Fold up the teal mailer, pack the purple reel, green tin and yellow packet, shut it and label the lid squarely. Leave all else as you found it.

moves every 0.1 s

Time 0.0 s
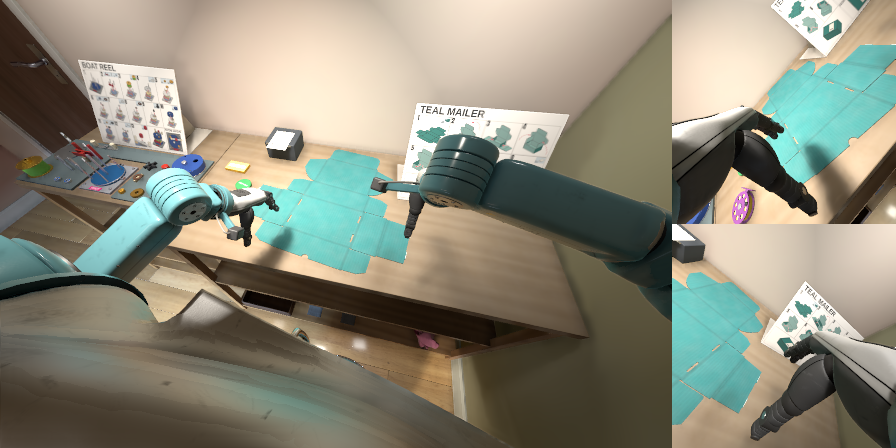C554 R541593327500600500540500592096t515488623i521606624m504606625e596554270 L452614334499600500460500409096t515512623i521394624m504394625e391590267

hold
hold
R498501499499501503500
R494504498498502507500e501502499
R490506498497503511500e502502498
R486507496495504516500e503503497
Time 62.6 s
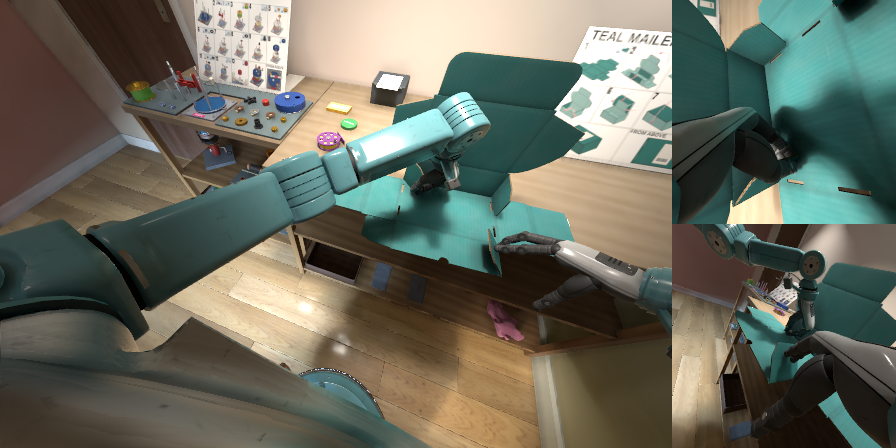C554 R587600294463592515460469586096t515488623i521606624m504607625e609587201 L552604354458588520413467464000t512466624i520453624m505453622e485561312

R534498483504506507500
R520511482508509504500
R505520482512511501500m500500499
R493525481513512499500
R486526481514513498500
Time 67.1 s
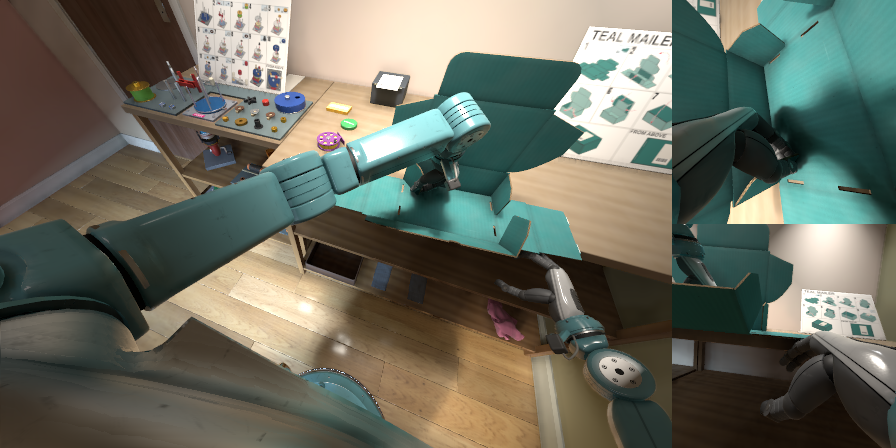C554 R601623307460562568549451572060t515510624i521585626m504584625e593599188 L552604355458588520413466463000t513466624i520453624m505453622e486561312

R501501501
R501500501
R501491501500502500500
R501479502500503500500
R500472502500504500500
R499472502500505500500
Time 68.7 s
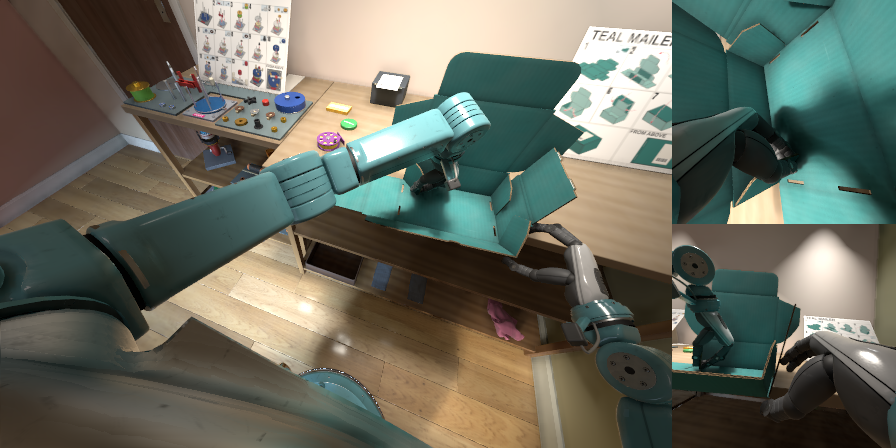C554 R592599309461554574546442567060t515510624i521586625m504584625e590600188 L552604355457588520413466463000t513466624i520453624m505453622e485561312

R493499503506490499500i501498501e566446497
R495499502e545462501
R500501501499502501500e483514499
R499501499497505501500e443547499
R501503497496507501500
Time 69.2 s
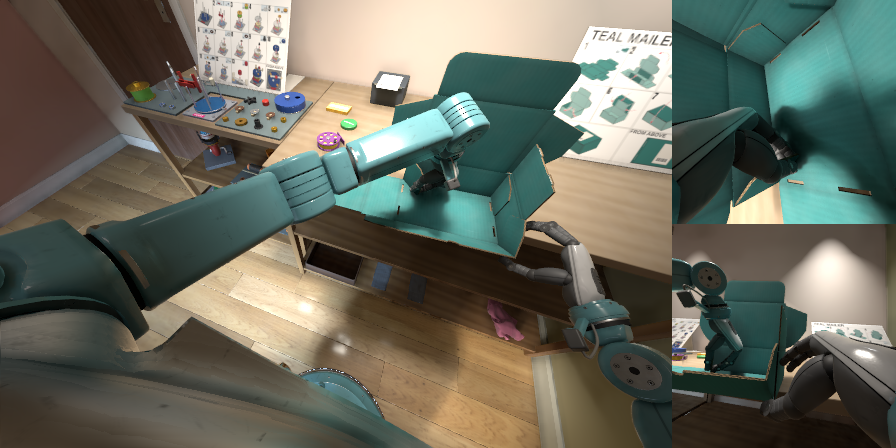C554 R590598309457551574543439567060t515510624i521585626m504584625e595597187 L552604355458588520413467463000t513466624i520453624m505453622e485561312

R498501499495509502500
R495499501493513503500i501498500
R495496503491514503500
R496493504488512503500
R499489508487509503500i500499500e483508531
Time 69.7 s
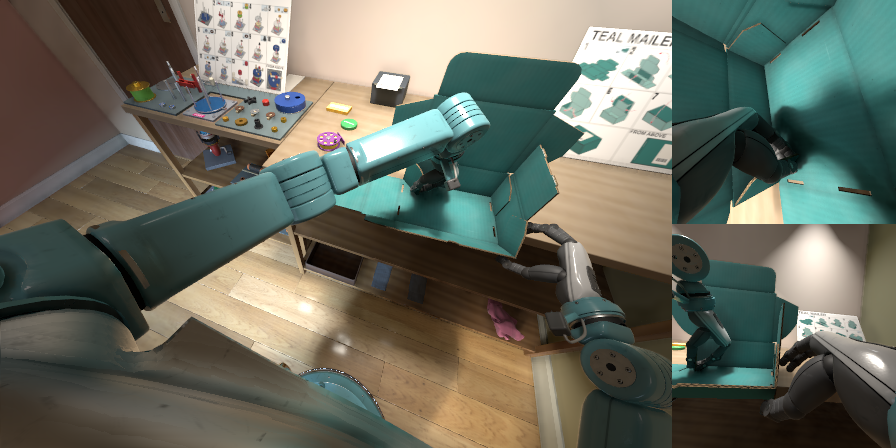C554 R589597309470560574558450564059t515510624i522583626m504584625e568610196 L552604355457588520413466463000t513466624i520453624m505453622e485561312

R500486512488507501500e505502532
R502483514491507497500i500501500e514499529
R502482516496507494500e513497524
R502483518502506492500e509497518
R502485519506506490500t502503500e504498512
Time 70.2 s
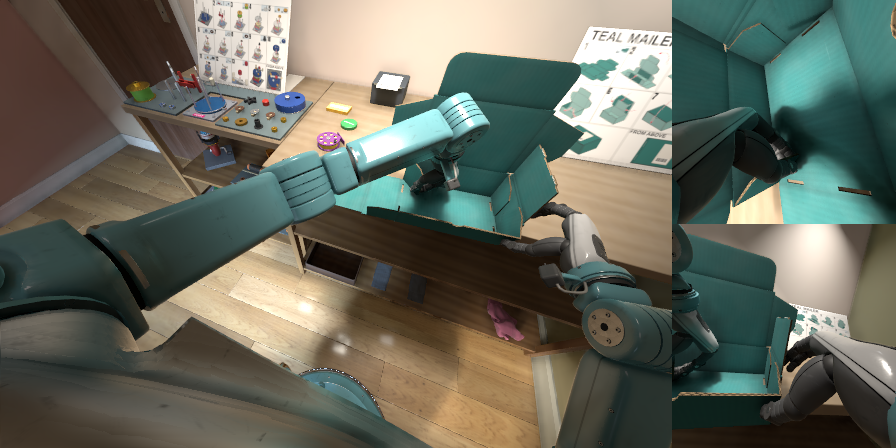C554 R590589316483570570564454562063t513506624i521584626m504584625e572610209 L552604355457588520413466463000t513466624i520453624m505453622e485561312

R502489516507505492500i500501500e502500507
R500494509504502496500i500498500m500499500
R500499504t503510501i499495500m500498500
hold
R500501502501500500500
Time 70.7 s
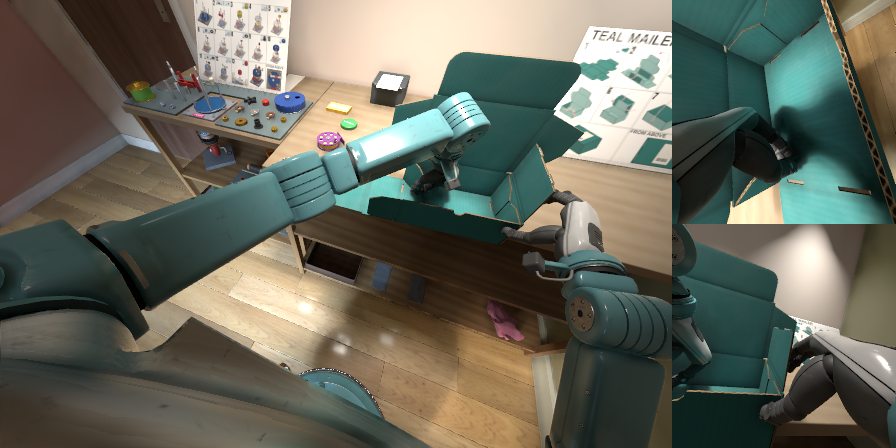C554 R590586319492567574563446556060t513507625i521581626m504583625e573610211 L552604355457588520413466463000t513466624i520453624m505453622e485561312

Rt502507500
R501501502i501499500
R501501502501499500500t502503500i501500500
R499500501507496498500t502502500i500501500m500501500
R498499500512493496500t502502500i500502500
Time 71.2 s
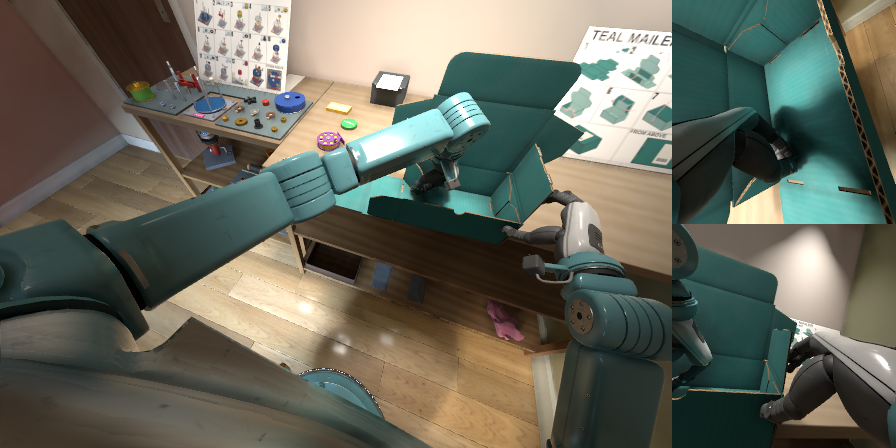C554 R590585319491565575562444555059t513507625i521580626m504582625e573610209 L552604355458588520413466463000t513466624i520453624m505453622e485561312

R497500500512489494500t502502500
R497500501510486494500t502502500
R497500503506484494500t502503500i501499500
R497500504503483494500t502504500
R497500505499483493500t501504500
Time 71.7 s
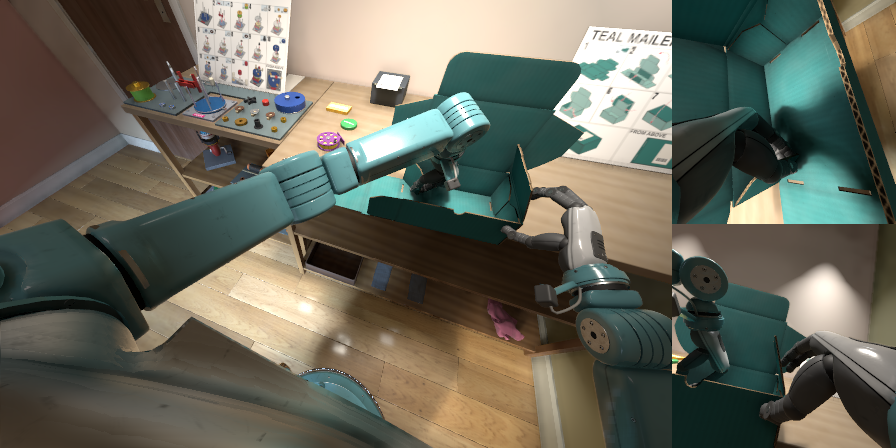C554 R588584319477554581539429558061t514507624i520583626m504583625e591602199 L552604355457588520413466463000t513466624i520453624m505453622e485561312

R497501506495484493500
R497502507491485494500t501503500
R496502508489485494500t501502500
R497503508488486493500t501501500
R498504508487487492500i501500500
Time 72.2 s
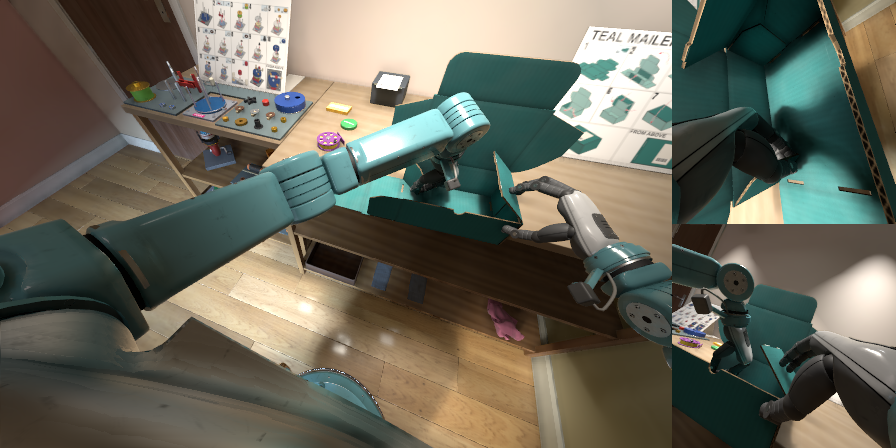C554 R586584321464568564513435575061t515507624i521582626m504583625e617578203 L552604355457588520413466463000t513466624i520453624m505453622e485561312

R498505507486489492500t500501500i500501500
R498506506485490491500
R497507506485491490500
R497507506485491490500
R496508506484492489500
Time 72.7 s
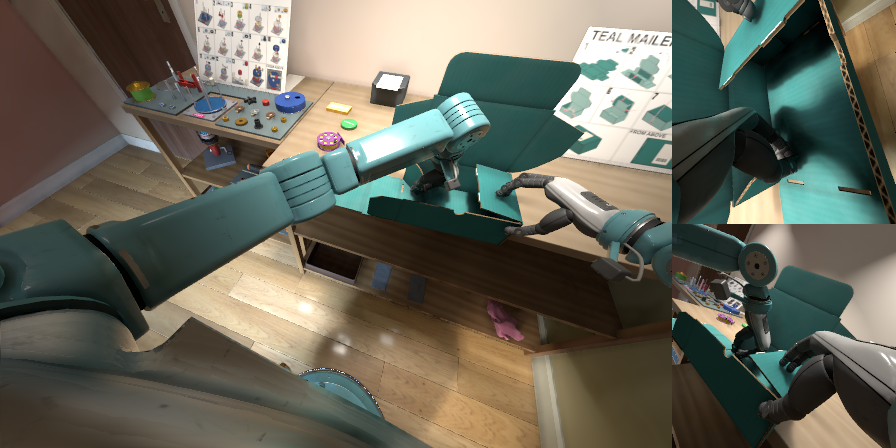C554 R585586323467585542492453588061t516507624i521583626m504583625e624563214 L552604355458588520413466463000t513466624i520453624m505453622e485561312

R496509506485492488500
R495510505486491488500
R495510504487491488500i500499500
R495512504489491488500t499502500
R496514503491492488500t499504500
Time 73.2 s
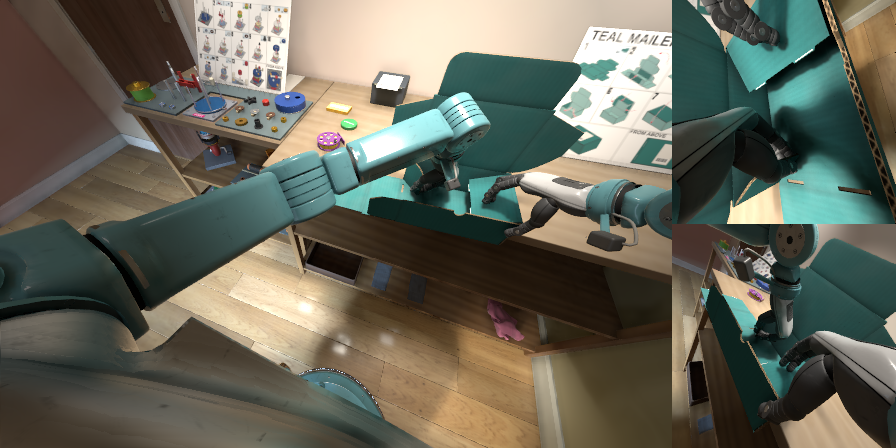C554 R583591323484598514469481593062t517506624i521583626m504584625e622560228 L552604355458588520413467463000t513466624i520453624m505453622e486561312

R497518502493497488500i500499500
R499522502495503488500
R501522502497509489500t499502500
R503518502499514490500
R504514502500516491500t499502500i500499500m500497500
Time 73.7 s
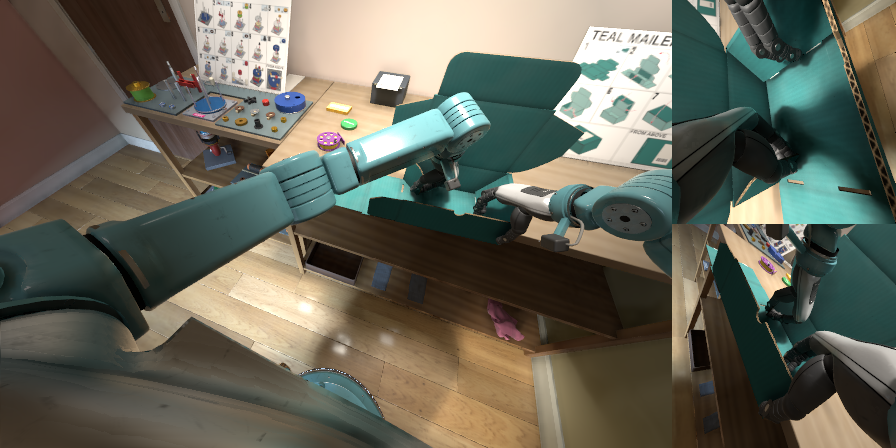C554 R583599323505600507475495597060t516508624i521582626m504584625e620562233 L552604355458588520413466463000t513466624i520453624m505453622e486561312

R504511502500517492500
R505508502499518493500
R506507502498518493500
R508507502497519493500
R511506501497519494500
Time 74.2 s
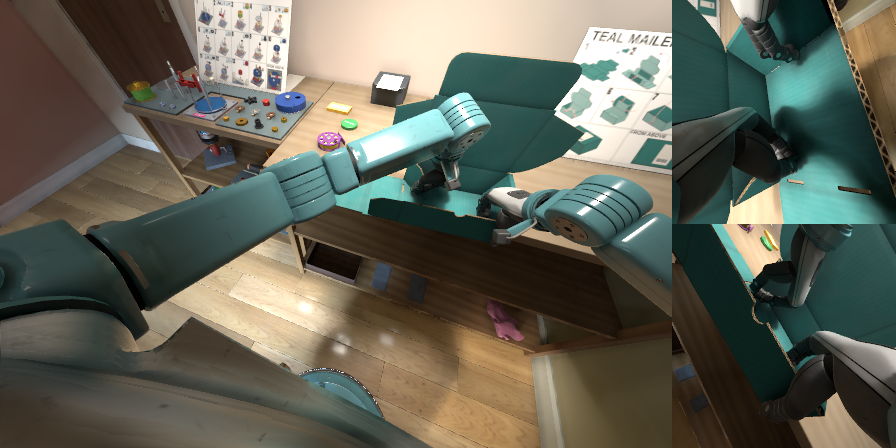C554 R584602324519598503505496600058t515509624i521581626m508583625e616565239 L552604354458588520413467464000t513466624i520453624m505453623e486561312

R513505500497519495500
R515504499497519496500
R513502499498515498500e496497509
R510500500498511499500
R508500500
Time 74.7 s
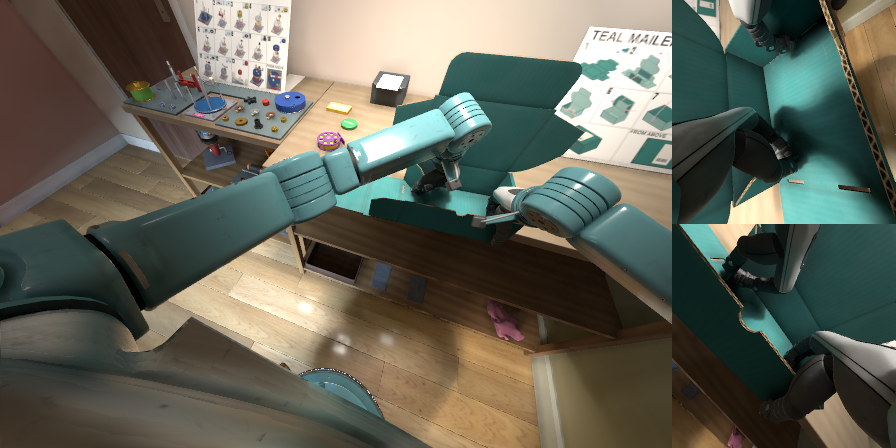C554 R587601323523597496529497596059t516509624i521581626m508585626e613565244 L552603354458588520413466464000t513466624i520453624m505453622e486561312

R507500500
R507500500499503499500
hold
hold
R506492499502496500500t500500501m497496500
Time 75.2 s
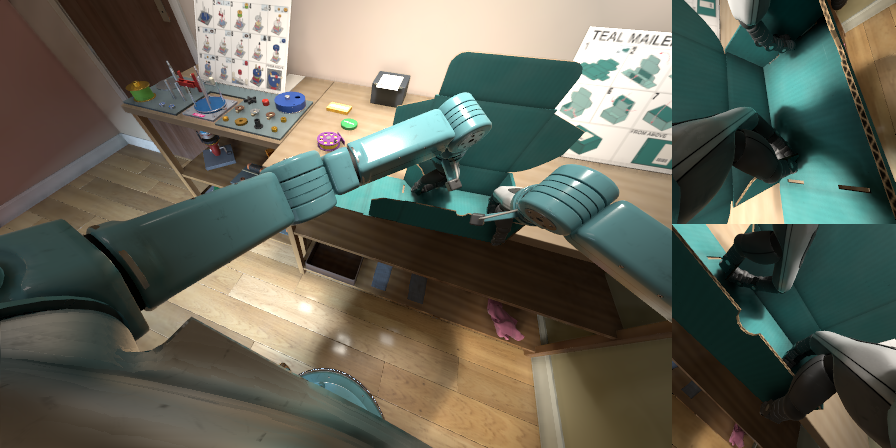C554 R587601323523597495530498595059t515509624i521581626m508585626e613565244 L552603354458588520413466464000t513466624i520453624m505453622e486561312

R504484499504490501500t500498500i500503500m497499499
R503479499505487501500t500493500i500509500m497506500
R501479500505487502500t500491500i500512500m497510500
R500481500508490503500i500510500m498510500
R501484500510494504500m498507499
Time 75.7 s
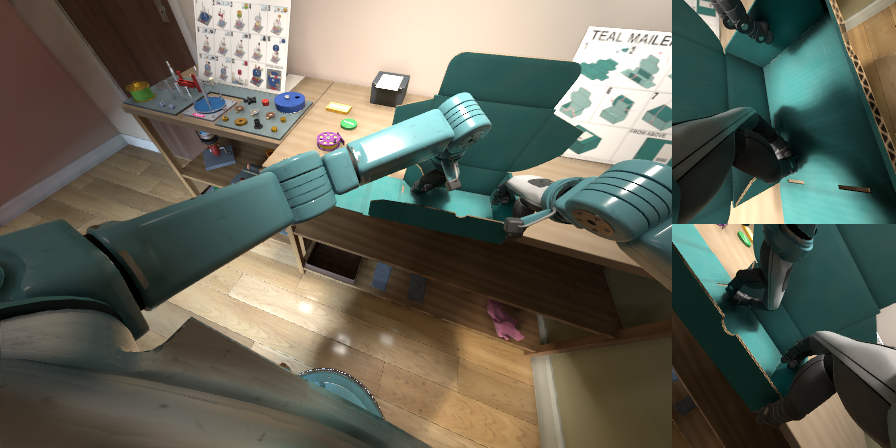C554 R587591323520598509510489599077t515501625i521592626m505593626e618561236 L552604354457588520413466463000t513466624i520453624m505453622e486561312

R502487500512499505500m499502500
R503490501512503507500
R504494501510506509500m500499500
R506497501506508510500
R505502502499506508500
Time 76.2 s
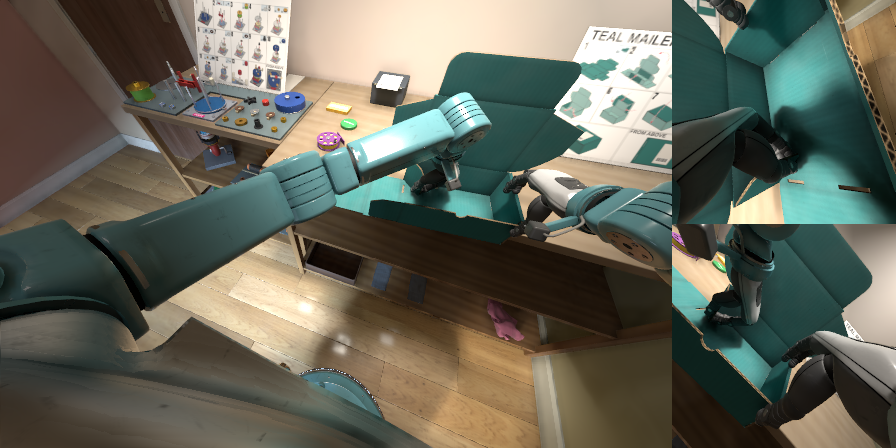C554 R588586323508596526519472594080t515499625i521594626m504594625e621563228 L552604354457588520413466463000t513466624i520453624m505453622e486561312

R503506504494503505500
R501508504494500502500
R501513502
R501517501497500500500
R500520501
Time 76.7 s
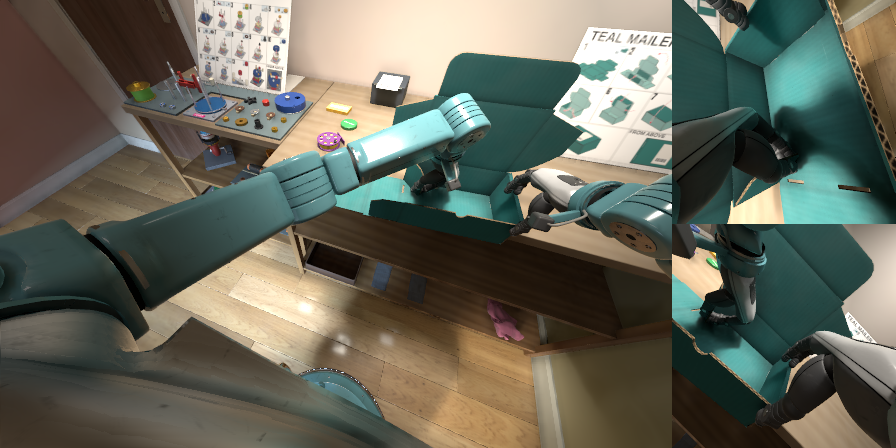C554 R589587324505597523522476595080t515499625i521594626m504594623e620563230 L552604355458588520413467463000t513466624i520453624m505453623e486561313

R500520501m500501503
hold
R501518501
Rm501501504
Rt500502500i500499500m501496503
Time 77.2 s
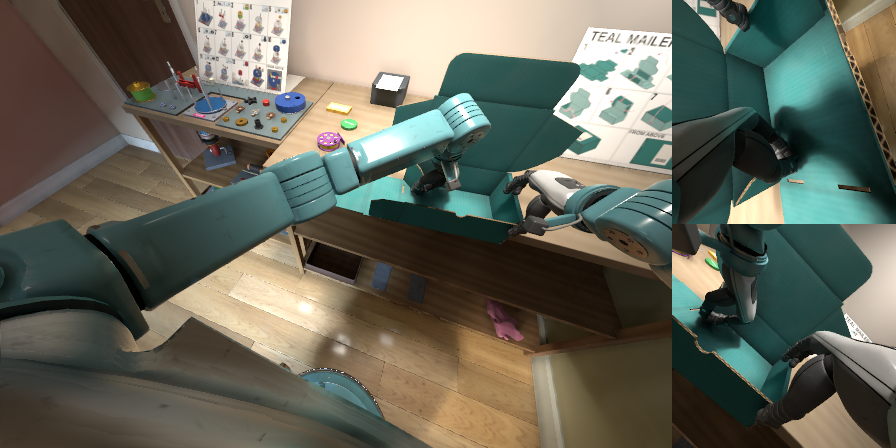C554 R589588324506597525522474594080t515499625i521594626m504594624e620564230 L552604355458588520413467463000t513466624i520453624m505453623e486561313

Rt500504500i500496500m500495502
hold
Rt500499500i500496500
Rt500504500i500499500m500497502
Rt500515500i500493500m500494501
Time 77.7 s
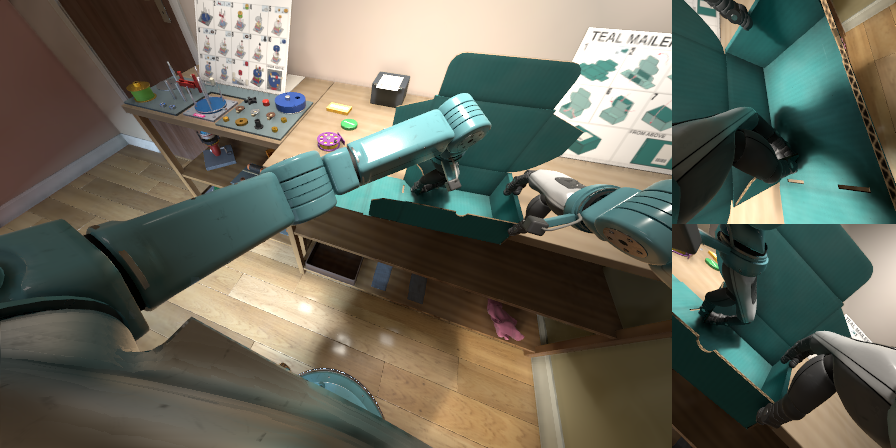C554 R589588324506597525522474594075t515501625i521590626m504593623e620564230 L552604355458588520413467463000t513466624i520453624m505453623e486561313

Rt501526499i500486500m500490502
Rt501525499i500486500m500489502
Rt501519498i500491499m500486502
Rt501513499i500499500m500486502
Rt500508499i500504500m500488502
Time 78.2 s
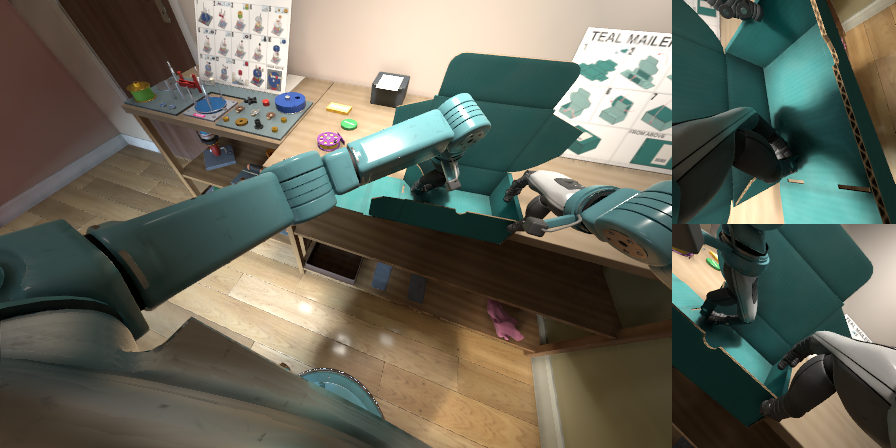C554 R589588324506597525521474594060t515510625i521575625m504594623e620564229 L552604355458588520413467463000t513466624i519453624m505453623e486561313

Rt500505499i500507500
Rt500504500i500506500m501490502
Rt500503500i500505500
Rt500501500i500505500m500493502 L493517501
R501515501t500496500i500508500m500498502 L493518501
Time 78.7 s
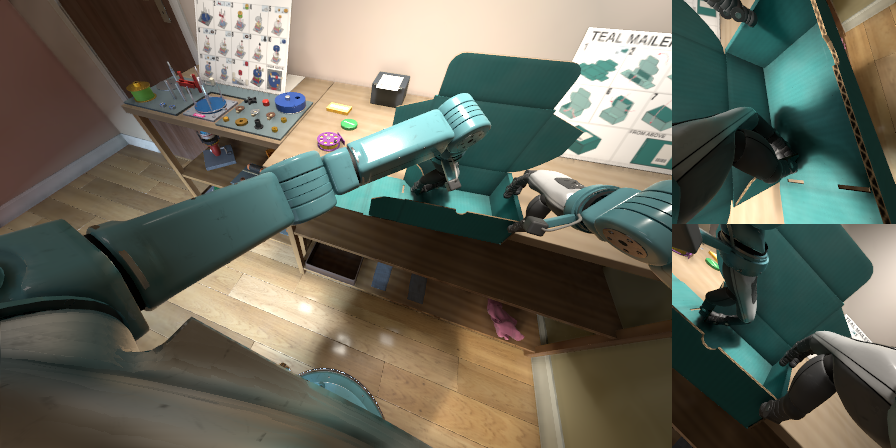C554 R589588324506597525522474594066t515507625i521584626m504593623e620564229 L552604355458588520413467463000t513466624i520453624m505453623e486561313

R503504500494499503500t500492500i500510500m500501503e502493502 Le499501500
R506492500495497503500t500492500i500508500 L493518502498499503500
R514482500498492502500 L492517501500501498500
R522475501501486501500t500498500 L490517500502504492500e469522510
R531479506504483501500 L489517500502505488500
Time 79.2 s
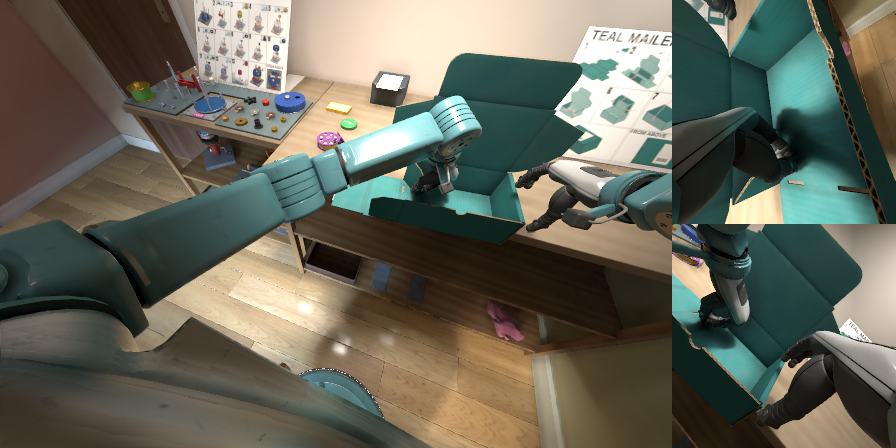C554 R592582323503597523514477596080t515499625i521594626m504594626e623558225 L552604354463590523411472464000t513466624i520453624m505453622e479564315

R537487512505482502500 L489517500502505487500
R542493515506482502500 L490517501502505487500
R544495514506481502500 L491517501502505489500
R545496515506481501500 L492517501501503494500
R543497517507482501500
